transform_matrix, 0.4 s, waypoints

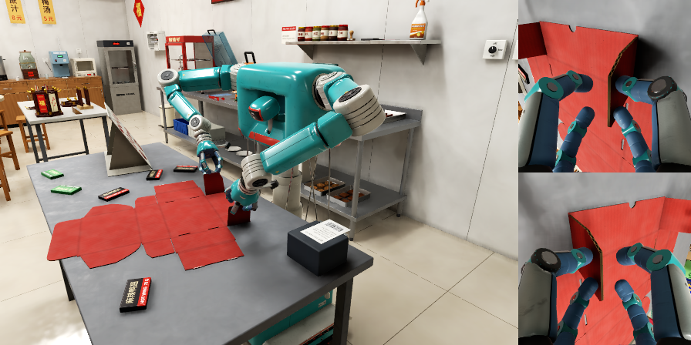R 314 -68 85, 14 67 -73, 80 35 48, 35, tips 0 -24 123, 24 0 123, 0 24 123, -19 0 121. L 380 222 82, -13 -66 -74, -58 66 -48, 33, tips 0 23 123, 24 0 123, 0 -24 123, -22 0 122. Base. Camera 882 1049 547, -54 -77 -35, -82 58 -1
right matrix: -0.578 0.805 0.136 0.314 0.649 0.352 0.674 -0.068 0.495 0.478 -0.726 0.085; gripper: 0.035; thumb: 0.000 -0.024 0.123; index: 0.024 0.000 0.123; middle: 0.000 0.024 0.123; ring: -0.019 0.000 0.121
left matrix: -0.802 -0.582 -0.133 0.380 -0.366 0.655 -0.661 0.222 0.472 -0.482 -0.738 0.082; gripper: 0.033; thumb: 0.000 0.023 0.123; index: 0.024 0.000 0.123; middle: 0.000 -0.024 0.123; ring: -0.022 0.000 0.122
base: 0.000 0.000 0.000

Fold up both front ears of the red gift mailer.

right matrix: -0.558 0.824 0.097 0.316 0.752 0.452 0.479 -0.062 0.351 0.340 -0.872 0.077; gripper: 0.021; thumb: 0.000 -0.020 0.123; index: 0.016 0.000 0.123; middle: 0.000 0.016 0.123; ring: -0.023 0.000 0.123
left matrix: -0.823 -0.561 -0.092 0.380 -0.458 0.750 -0.478 0.213 0.337 -0.351 -0.873 0.076; gripper: 0.024; thumb: 0.000 0.021 0.123; index: 0.014 0.000 0.124; middle: 0.000 -0.015 0.123; ring: -0.025 0.000 0.123
